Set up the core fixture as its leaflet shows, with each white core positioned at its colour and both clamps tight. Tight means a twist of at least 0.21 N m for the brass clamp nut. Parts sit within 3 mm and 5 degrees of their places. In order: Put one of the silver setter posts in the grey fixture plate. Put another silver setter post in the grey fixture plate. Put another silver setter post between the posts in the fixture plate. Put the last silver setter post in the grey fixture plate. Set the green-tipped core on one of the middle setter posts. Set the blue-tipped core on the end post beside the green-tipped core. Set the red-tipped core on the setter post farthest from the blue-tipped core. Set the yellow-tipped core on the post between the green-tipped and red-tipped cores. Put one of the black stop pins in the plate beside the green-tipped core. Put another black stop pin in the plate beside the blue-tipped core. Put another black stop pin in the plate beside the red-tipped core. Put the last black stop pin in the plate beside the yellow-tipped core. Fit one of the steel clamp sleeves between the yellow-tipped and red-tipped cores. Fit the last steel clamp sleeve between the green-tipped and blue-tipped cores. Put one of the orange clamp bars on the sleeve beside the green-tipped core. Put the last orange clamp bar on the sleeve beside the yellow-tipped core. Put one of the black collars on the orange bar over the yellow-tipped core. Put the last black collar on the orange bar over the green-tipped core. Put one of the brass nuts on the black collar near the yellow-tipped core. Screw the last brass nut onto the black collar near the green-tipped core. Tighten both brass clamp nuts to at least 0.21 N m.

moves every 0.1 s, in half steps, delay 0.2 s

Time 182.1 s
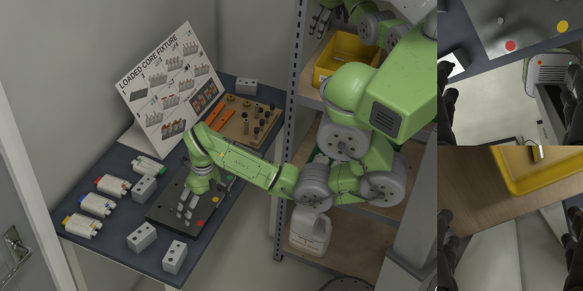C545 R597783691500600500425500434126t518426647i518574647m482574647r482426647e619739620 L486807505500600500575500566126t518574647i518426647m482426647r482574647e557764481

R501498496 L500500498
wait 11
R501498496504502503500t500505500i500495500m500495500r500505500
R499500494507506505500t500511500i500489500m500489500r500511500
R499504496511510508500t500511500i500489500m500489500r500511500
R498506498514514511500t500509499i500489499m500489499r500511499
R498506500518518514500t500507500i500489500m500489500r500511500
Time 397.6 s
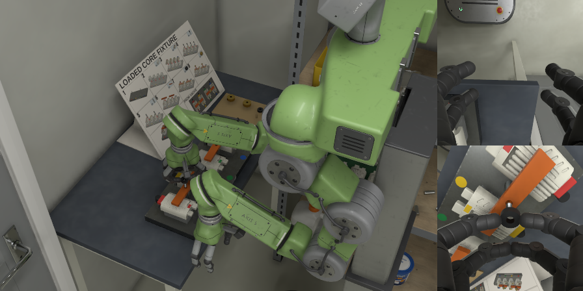C545 R470807534496599517403500477017t519484631i518517631m482507630r482494631e547766531 L492812469500600499455500411080t519548646i518452646m482452646r482548647e559766435

R506510503
R504510503
R502510500
R502510498
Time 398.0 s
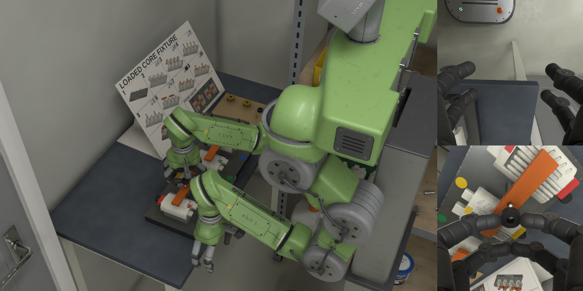C545 R471809534496599517403500477017t519484630i518517631m482507630r482494631e548766531 L492812469500600499455500411080t519548646i518452646m482452646r482548647e559766435

R502510498
R500510500
R502510500
R502510500
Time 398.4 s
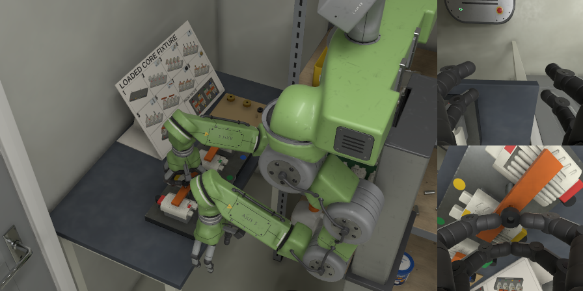C545 R471811534496599517403500477017t519484630i518517631m482507630r482494631e548767531 L492812469500600499455500411080t519548646i518452646m482452646r482548647e559766435

R502508500
R502508500
R502510500
R502510500
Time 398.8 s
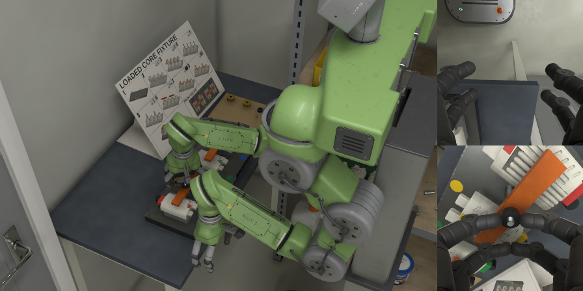C545 R471813534496599517403500477017t519484630i518517631m482507630r482494631e548768531 L492812469500600499455500411080t519548646i518452646m482452646r482548647e559766435

hold
hold
Rt500501500r500502499
Ri500499500m500499500r500501500
Rt500499500i500501500m500501500r500499500
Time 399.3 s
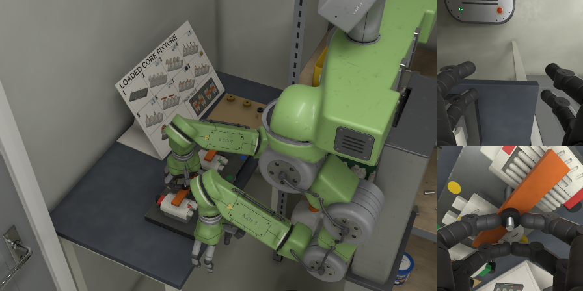C545 R471815534496599517403500477018t519484630i518517631m482507630r482494631e548769531 L492812469500600499455500411080t519548646i518452646m482452646r482548647e559766435

R502498500t500499500r500499500
Rt500498500i500502500m500502500r500498500
R502496500t500497500i500503500m500503500r500497500
R502480500t500494500i500506500m500508500r500493500
R504460503t500493501i500508500m500514500r500485500
R505450519502502500500t500497500i500505500
R508452542504502501500i500501500
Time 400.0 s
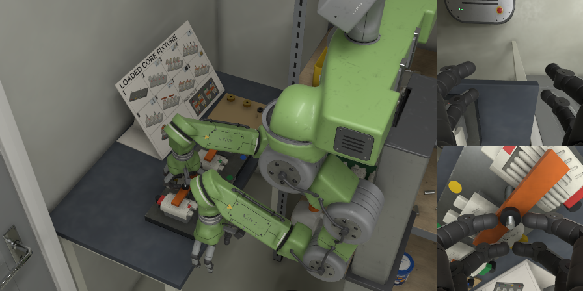C545 R471815534496599517403500477024t519481631i518520631m482510631r482491631e548768531 L492812469500600499455500411080t519548646i518452646m482452646r482548647e559766435

R514466578506502501500i500497500
R518482609508504501500
R523496626508506501500
R526500633510506502500e516500532 Le500502500
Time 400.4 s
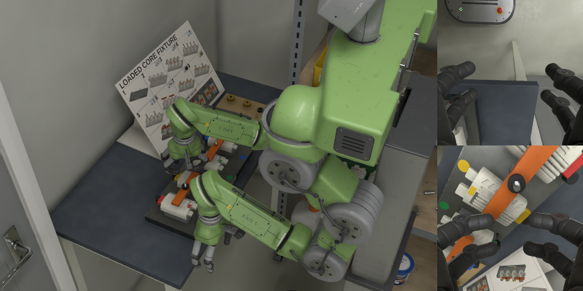C545 R472805543495598519402499478033t519477631i518525631m482523631r482477631e549766534 L492812469501600500455500411080t519548646i518452646m482452646r482548647e559766435

R536508631510506502500
R548514623512506502500
R566522612512506500500
R578526604512506500500
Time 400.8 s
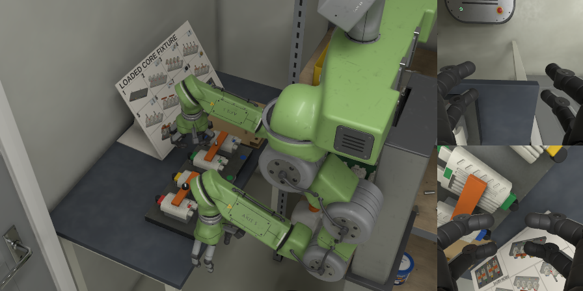C545 R477805570495597524402499482030t519477631i518523631m482523631r482477631e553766540 L492812469501600499455500411080t519548646i518452646m482452646r482548647e559766435

R587532602512506500500
R587534600512506502500
R585534600510504502500
R585532600510504500500
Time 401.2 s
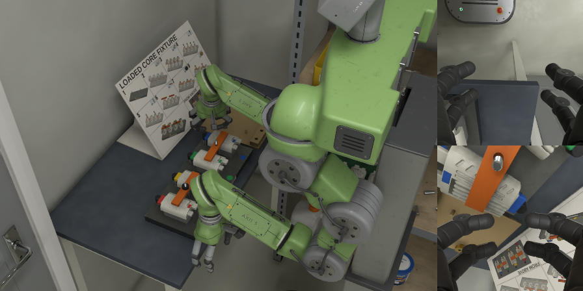C545 R492810594495595531401500486030t519477631i518523631m482523631r482477631e563771543 L492812469500600500455500411080t519548646i518452646m482452646r482548647e559766435

R585532602512506500500
R585532600512506500500
R587534600512506500500
R583532597512506500500
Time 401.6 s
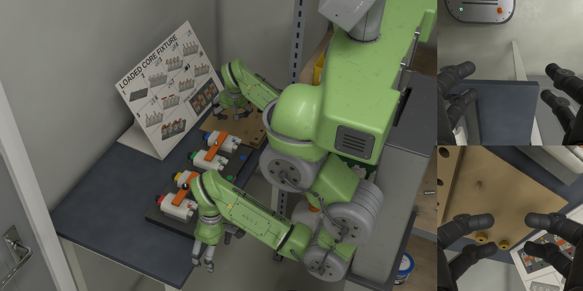C545 R510817615496593537401500489030t519477631i518523631m482523631r482477631e570774543 L492812469500600500455500411080t519548646i518452646m482452646r482548647e559766435

R578532592510506500500
R568532580510504502500
R546534556508504501500
R525530529
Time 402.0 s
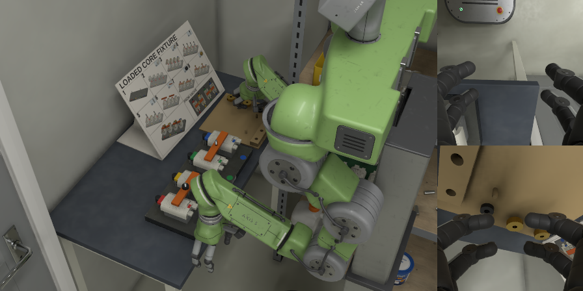C545 R527824636497590544400500493030t519477631i518523631m482523631r482477631e573776546 L492812469500600500455500411080t519548646i518452646m482452646r482548647e559766435

R510520510
hold
hold
hold
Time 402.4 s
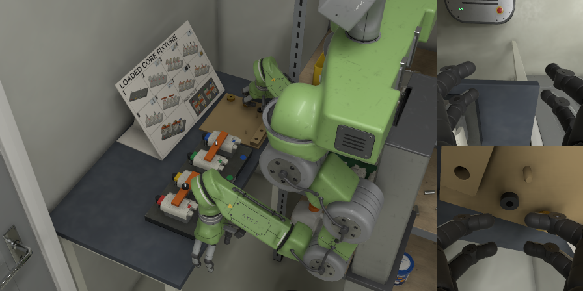C545 R534830644497589546400500495030t519477631i518523631m482523631r482477631e573777548 L492812469500600499455500411080t519548646i518452646m482452646r482548647e559766435

R500510498t500504500i500497500m500497500r500503500
R500520498t500506500i500495500m500495500r500506500
R500524498i500495500m500495500
R500520498t500503500i500495500m500495500r500506500
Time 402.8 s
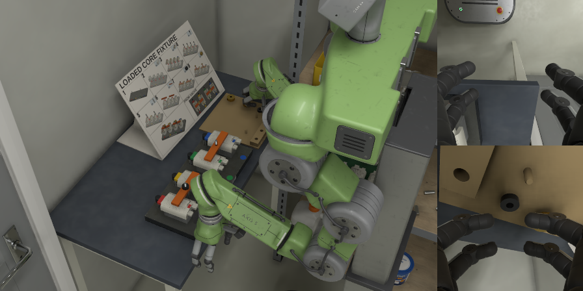C545 R534831644498588547400500495029t519478631i518522631m482523631r482477631e573777548 L492812469500600499455500411080t519548646i518452646m482452646r482548647e559766435

R500516498t500502500i500495500m500495500r500506500
R500508498t500502500i500498500m500495500r500506500
Rt500497500i500501500m500495500r500506499
Ri500501500m500495500r500506499
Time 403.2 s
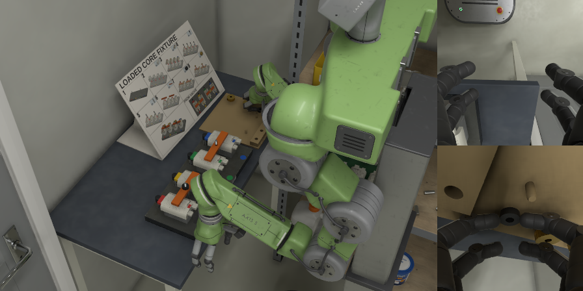C545 R534835644498588547400500495018t519483631i518517631m482516631r482485631e573777548 L492812469500600499455500411080t519548646i518452646m482452646r482548647e559766435

Rm500495500r500506500
Rm500495500r500505500
Rm500495500r500504500
Rt500502501m500499500r500501500
